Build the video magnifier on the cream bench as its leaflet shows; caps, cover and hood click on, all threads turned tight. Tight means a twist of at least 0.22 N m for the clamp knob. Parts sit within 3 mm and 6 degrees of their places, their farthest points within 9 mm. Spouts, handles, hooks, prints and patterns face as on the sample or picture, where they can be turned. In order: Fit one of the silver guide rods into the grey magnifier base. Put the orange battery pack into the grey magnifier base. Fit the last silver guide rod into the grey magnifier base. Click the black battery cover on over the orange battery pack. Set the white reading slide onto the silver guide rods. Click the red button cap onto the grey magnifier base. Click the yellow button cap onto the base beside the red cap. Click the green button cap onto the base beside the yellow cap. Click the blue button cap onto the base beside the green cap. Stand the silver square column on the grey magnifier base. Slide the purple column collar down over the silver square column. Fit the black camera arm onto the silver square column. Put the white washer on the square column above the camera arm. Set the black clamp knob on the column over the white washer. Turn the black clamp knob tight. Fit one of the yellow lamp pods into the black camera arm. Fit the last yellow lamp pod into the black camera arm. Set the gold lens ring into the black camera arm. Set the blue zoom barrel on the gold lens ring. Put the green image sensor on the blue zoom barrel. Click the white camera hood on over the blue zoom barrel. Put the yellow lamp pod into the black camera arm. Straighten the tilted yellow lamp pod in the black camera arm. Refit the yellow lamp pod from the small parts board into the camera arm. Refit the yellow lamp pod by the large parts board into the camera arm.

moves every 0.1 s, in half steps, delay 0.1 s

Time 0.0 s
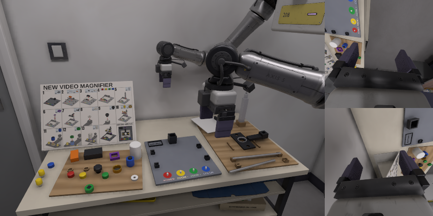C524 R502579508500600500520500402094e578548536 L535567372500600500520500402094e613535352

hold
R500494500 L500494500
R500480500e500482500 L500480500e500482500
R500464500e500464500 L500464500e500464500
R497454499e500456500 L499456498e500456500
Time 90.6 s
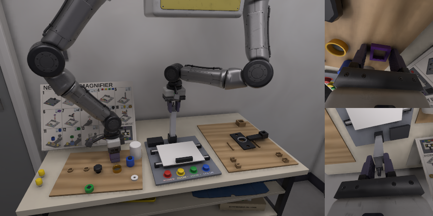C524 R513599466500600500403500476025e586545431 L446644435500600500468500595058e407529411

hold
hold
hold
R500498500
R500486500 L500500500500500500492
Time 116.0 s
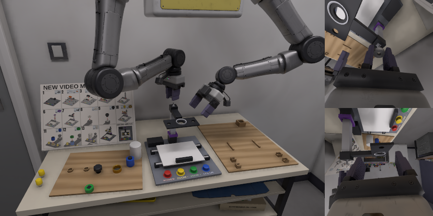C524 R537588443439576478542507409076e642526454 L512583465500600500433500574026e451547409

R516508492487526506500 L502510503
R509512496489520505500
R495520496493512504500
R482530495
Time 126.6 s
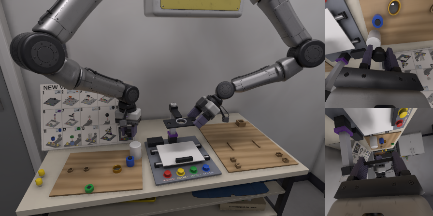C524 R532599440431571483523499403063e636529447 L467610434500600500402500518032e421521382

L574444552500480500500
L573444553501482502500
L574444552502482499500
L574444552502480499500
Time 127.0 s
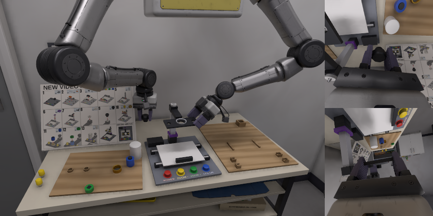C524 R532599440431571483523499403063e636529447 L483598446499600500400499503032e437530382

L574446552500480500500
L575450553500480500500
L574454552500480500500e592532538
L566468546500482500500
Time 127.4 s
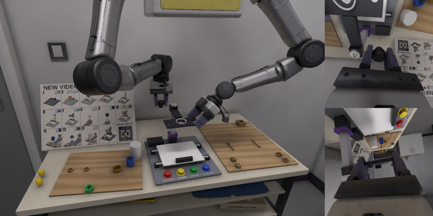C524 R532599440431571483523499403063e636529447 L500586457500600501401500487032e458538387

L554484539500486500500
L535502525500492500500
L517514511502496499500
L504512502
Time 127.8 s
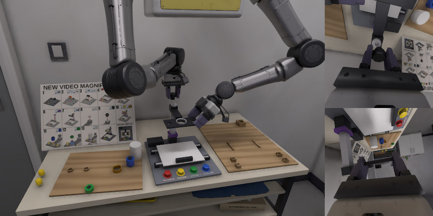C524 R532599440431571483523499403063e636529447 L512582465499600500403499477032e472542394

hold
hold
hold
hold
L500508500498500501500
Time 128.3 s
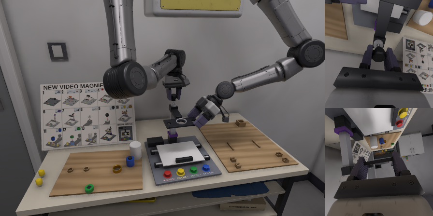C524 R532599440432571483523499403063e636529447 L512583466500600501403500476032e472542394

L501516502
L501516502
L500514500
hold
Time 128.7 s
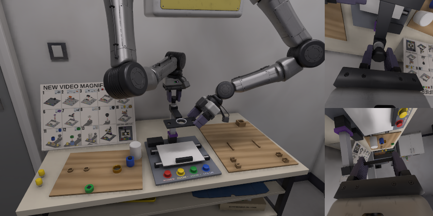C524 R532599440431571483523499403063e636529447 L512586466500600500403500476032e472542395

hold
hold
L500500500500522500500
L500500500500548500500
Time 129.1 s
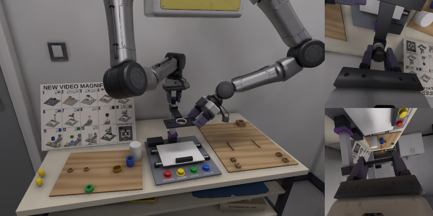C524 R532599440431571483523499403063e636529447 L512587466500600501402500478032e472542394

L499500503500574500500
L499500503500596500500
L501500502500606500500
L500500500500606500500
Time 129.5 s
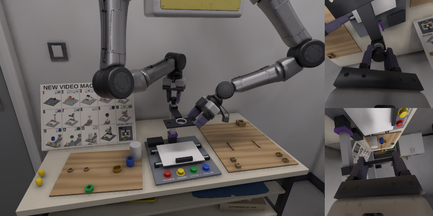C524 R532599440431571483523499403063e636529447 L512587466500600500408499538032e461546403

L500500500500606500500e432516578
L500500500500606500500
L501500502500606500500
L500500500500606500500
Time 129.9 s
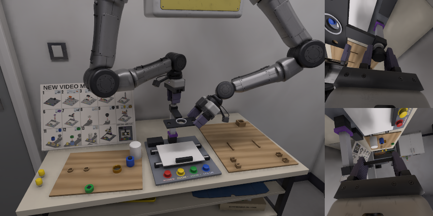C524 R532599440431571483523499403063e636529447 L512587466500600501463499593032e446549419

L500500500500606500500
L500500500500606500500
L501500502500606500500
L501500502500604500500
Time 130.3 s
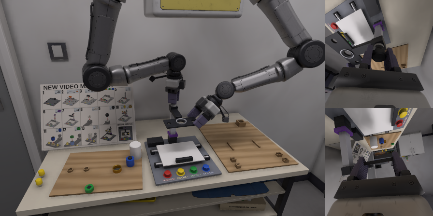C524 R532599440431571483523499403063e636529447 L512587466500600501542500591032e437549436

L500500500500604500500
L500500500500606500500
L500500500500606500500
R500498500 L503500501500602500511
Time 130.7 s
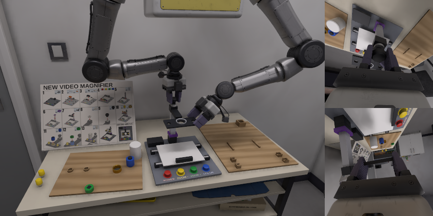C524 R532599440431571483523499403063e636529447 L512587466500600501594500533032e431545455

L502500499498584501500
L500500500500556500500
L500500500500510500500
L500500500500466500500
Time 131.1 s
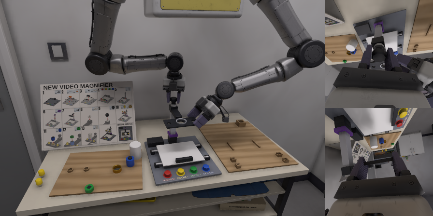C524 R532599440431571483523499403063e636529447 L512587466500600501598501481039e431541469

L502500499500430500500
L502500499500408500500
L502500499500400500500
L500500500500400500500
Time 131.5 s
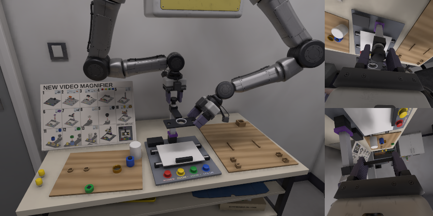C524 R532599440432571483523499403063e636529447 L513587466499600500593500536043e431544459

L498500501502400499500e517516413
L498500501502400499500
L500500500500400500500
L501500502500400500500
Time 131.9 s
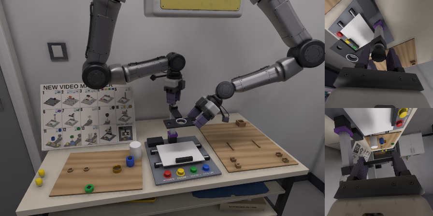C524 R532599440432571483523499403063e636529447 L512587466500600500542500591043e435548441

L502500499502400499500
L499500498503398501500
L500500500500398500500
L501500502500400500500
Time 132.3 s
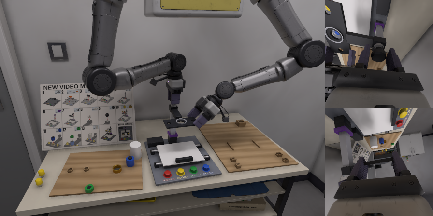C524 R532599440432571483523499403063e636529447 L512587466500600500466500594043e443549424

L500500500500400500500
L500500500502400499500
L501500502503400501500
L500500500501400502500
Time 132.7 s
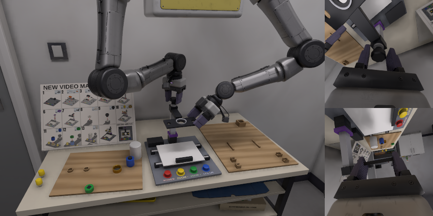C524 R532599440432571483523499403063e636529447 L512587466500600500410500544043e455547408

L500500500500400500500
L500500500502400499500
L501500502502400499500e578470454
L500500500500404500484
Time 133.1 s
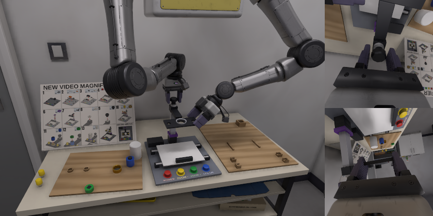C524 R532599440431571483523499403063e636529447 L512587466500600500405500469043e472542395

L500498500500422500500
L500498500500448500500
L500500500501492502500
L501500502501534502500
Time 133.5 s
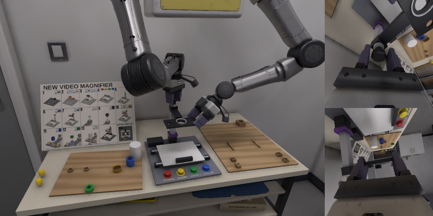C524 R532599440432571483523499403063e636529447 L512587466500600500431500428037e487536388

L498500501500570500500e434530527
L498500501500592500491
L500500500500600500500
L501500502500602500500
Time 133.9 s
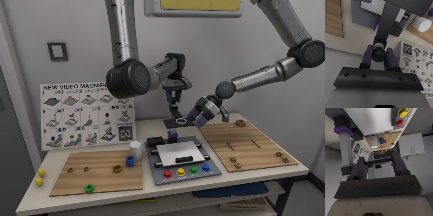C524 R532599440431571483523499403063e636529447 L512587466500600501403500474032e475541393

L501500502500604500500e418530561
L501500502500602500500
L500500500500602500500
L500500500500602500500
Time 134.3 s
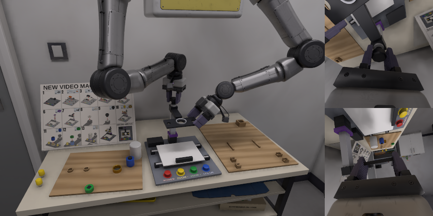C524 R532599440431571483523499403063e636529447 L512587466500600501413499549032e458547405

L500500500500602500500
L500500500500600500500
L501500502498600501500
L501500502498602501500
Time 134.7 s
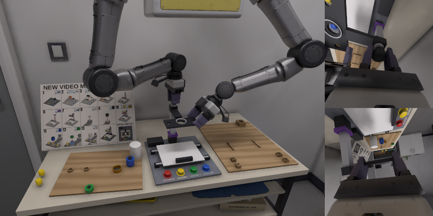C524 R532599440431571483523499403063e636529447 L512587466500600501472499596032e445549420

L500500500500602500500
L500500500500600500500
L500500500500600500500
L500500500498602501500
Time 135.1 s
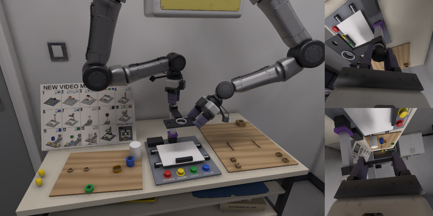C524 R532599440431571483523499403063e636529447 L512587466500600501547499588032e436549437

L500500500498602501500
L501500502498602501500
L500500500500600500500
L500500500500596500511
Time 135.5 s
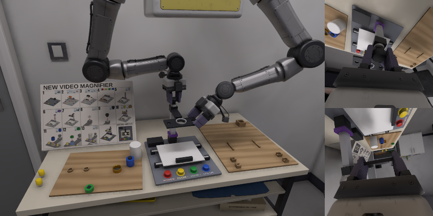C524 R532599440431571483523499403063e636529447 L512587466500600501595500531032e432545455

L500500500498580501500
L501500502498558501500
L500500500500530500500
hold
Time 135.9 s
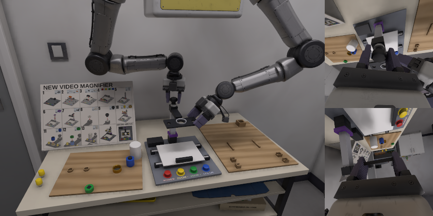C524 R532599440431571483523499403063e636529447 L512587466500600501598501478042e431541469

hold
L501500502500500500500
hold
L500500500
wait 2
L500500500500478500500
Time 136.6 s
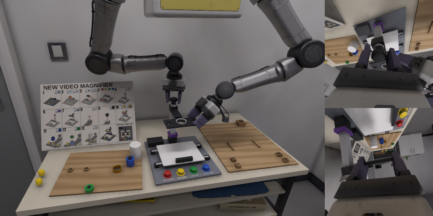C524 R532599440432571483523499403063e636529447 L512587466500600501597500477043e431540470

L500500500500454500500
L502500499500428500500
L500500500500408500500
L500500500500402500500
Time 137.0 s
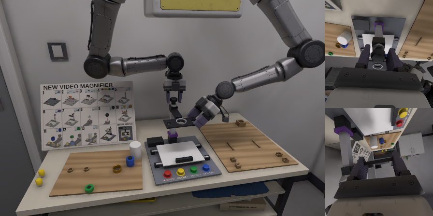C524 R532599440432571483523499403063e636529447 L513587466500600500598500518043e431543463

L500500500500400500500
L500500500502398499500
L500500500502400499500
L500500500500400500500
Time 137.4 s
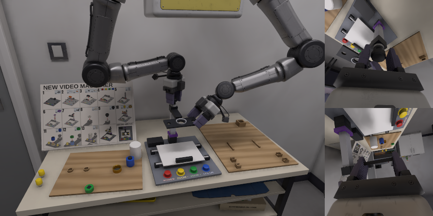C524 R532599440432571483523499403063e636529447 L512587466500600500558500582043e434547446

L500500500500400500500
L500500500500400500500
L500500500500400500500
L500500500503400501500
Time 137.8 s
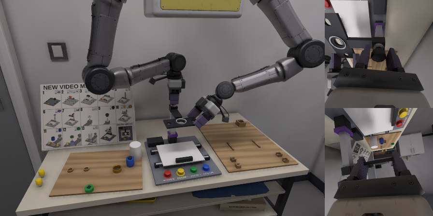C524 R532599440431571483523499403063e636529447 L512587466500600500485500599043e440549429

L500500500503400501500
L501500502500400500500
L501500502500400500500
L500500500502400499500
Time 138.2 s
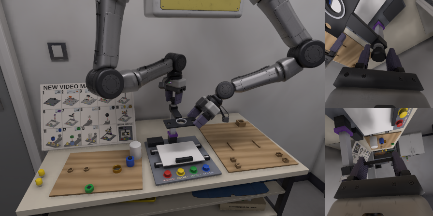C524 R532599440431571483523499403063e636529447 L512587466500600500420500561043e451549412

L500500500502400499500
L500500500500400500500
L500500500500400500500
L500500500500400500500
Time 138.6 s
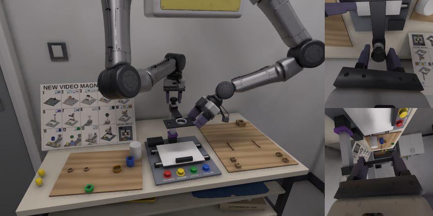C524 R532599440431571483523499403063e636529447 L512587466500600500401500488043e467544398

L500498500501402502484
L500498500501420502500
L500500500502448499500
L500500500502492499500e500498500
